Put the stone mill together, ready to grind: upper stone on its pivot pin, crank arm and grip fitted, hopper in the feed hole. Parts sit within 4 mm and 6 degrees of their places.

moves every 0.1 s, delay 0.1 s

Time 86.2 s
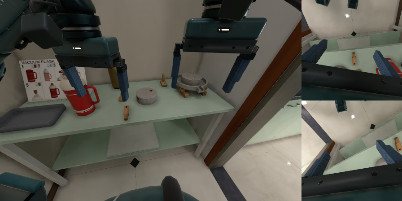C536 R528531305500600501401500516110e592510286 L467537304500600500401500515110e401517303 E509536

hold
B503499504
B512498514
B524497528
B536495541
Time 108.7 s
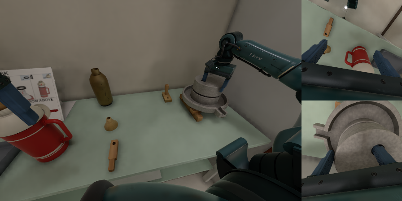C538 R581571369505600504435500576086e611536302 L430536274500600500410500457110e376516236 E476538

R498493500505501502500
R499492500503500503500
R498502500497500505500
R499492500
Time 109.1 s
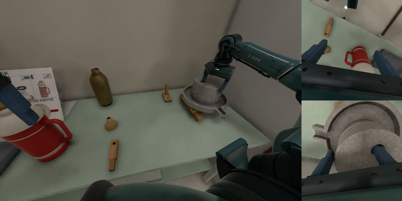C538 R581572370504600504436500576086e612536302 L430536274500600500410500457110e376516236 E476538

R499493500
R499493500
hold
R499502500501500501514
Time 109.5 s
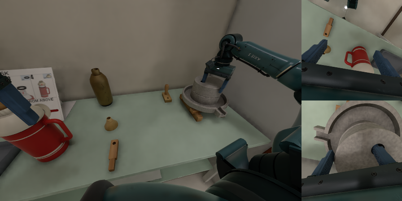C538 R581572370501600501436500577086e611536303 L430536274500600500410500457110e376516236 E476538

R499502500501500501507
hold
R501502499
R501499499
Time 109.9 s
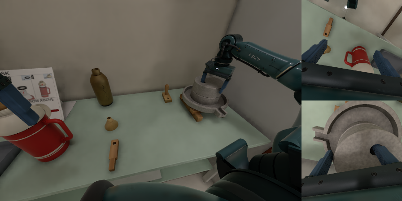C538 R581572370501600502436499577093e611536303 L430536274500600500410500457110e376516236 E476538

R501494499
R501489499
R500485499
R498483499500499500500
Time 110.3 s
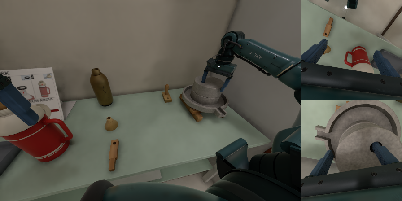C538 R581569370500600502436499577093e611536303 L430536274500600500410500457110e376516236 E476538

R490483494501497499500
R479484487501494498500
R464491479502491498500
R454501473502489497500
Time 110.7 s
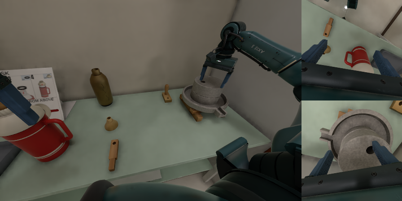C538 R574562366502600503431499572093e610534304 L430536274500600500410500457110e376516236 E476538

R448509469502487497500e496494504
R446513468503487497500
R446515468503487498500
R446518469503487498500
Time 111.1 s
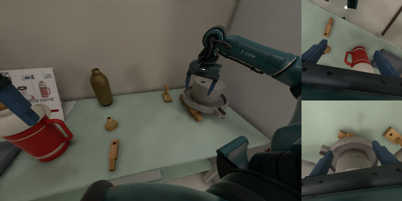C538 R551566353506599509419499558093e609533306 L430537274500600500410500457110e376516236 E476538

R446519470503487498500
R446519469503487499500
R447520470503487499500e468491526
R447521470503487499500e460490528
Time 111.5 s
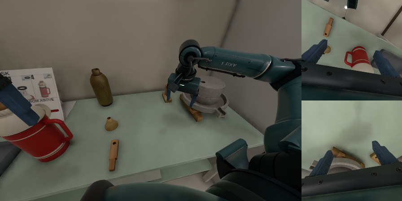C538 R528574340506599516409500541093e600530315 L430537274500600500410500457110e376516236 E476538

R447521470503487499500e453490528
R447521470503487499500
R446522470503487500500
R446523470503487500500
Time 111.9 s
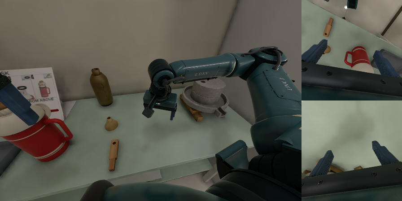C538 R505583327505597522403500522093e579526327 L430536274500600500410500457110e376516236 E476538

R447523470504487500500
R447523470504487500500
R446523471503487500500
R447523471503487501500e433508495
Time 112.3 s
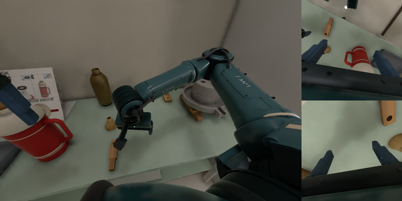C538 R482593313501596528400501503093e550528334 L430536274500600500410500457110e376516236 E476538

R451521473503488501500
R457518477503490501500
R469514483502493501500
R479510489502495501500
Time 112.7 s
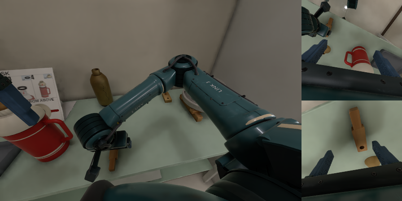C538 R462602302496594533401501486093e524532330 L430537274500600500410500457110e376516236 E476538

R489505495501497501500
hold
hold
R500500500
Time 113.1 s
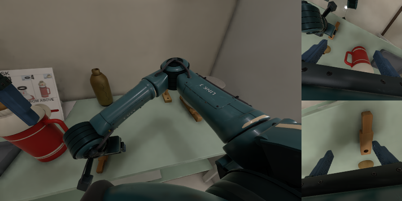C538 R458603300494594534401500483093e518533328 L430537274500600500410500457110e376516236 E476538

hold
R496499500500501500463 L497500496
R491498501500502500500 L492500490e495500486
R484498501500504500500 L484500481e491500472
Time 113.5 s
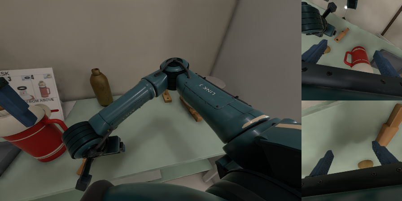C538 R457603300494594534401500483092e517533328 L430537273500600500410500457110e376516236 E476538

R477500500500506500500 L476499472e489500458
R477502500500506500500 L472499467e490500448
R483504501500504500500 L471500466e494499442
R491505501500502500500 L476500470e498500448
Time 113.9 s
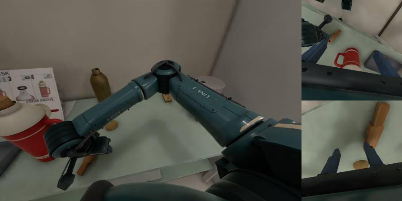C538 R448603301497594534400500492056e510534325 L420536260501600500410501457110e372516219 E476538

L483499478e502499463
L489499488e503498478
hold
L499500499
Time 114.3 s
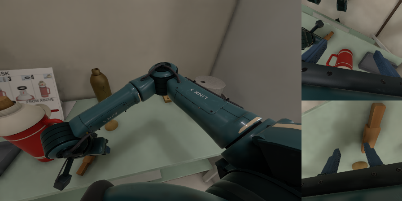C538 R447605301498594534400500493056e508536324 L413536252501600500409501458110e372516201 E476538

hold
hold
R493497499500504500500 L500500500500500501500
R486494499500507500500
R478495497500511500500 L500500500
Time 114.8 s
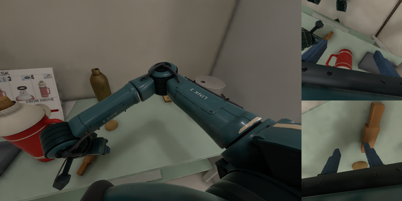C538 R445604301498594534400500495056e507535323 L413536252501600500409501458110e372516201 E476538

R474499497500513500500
R478504497500511500500
R485506498500507500500
R493505499500504500500
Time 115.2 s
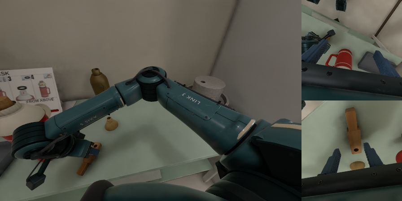C538 R436603300504594534401500512056e499537317 L413536252500600500409500458110e372516201 E476538

hold
hold
hold
R500506500
